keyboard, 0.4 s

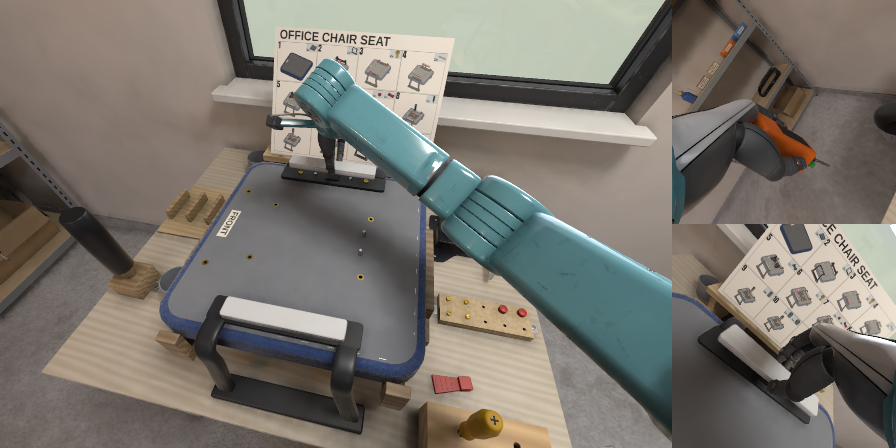R -5 379 512, 1 100 0, 21 0 98, 25, tips 15 26 124, 24 67 125, 7 67 125. L -664 344 340, -5 100 -3, 83 2 -56, 35, tips 21 -21 124, 23 -71 125, 6 -69 124. Base. Camera 644, 0 75 67, 100 0 0

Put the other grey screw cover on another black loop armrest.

R> f3 w1 x15 L> x15
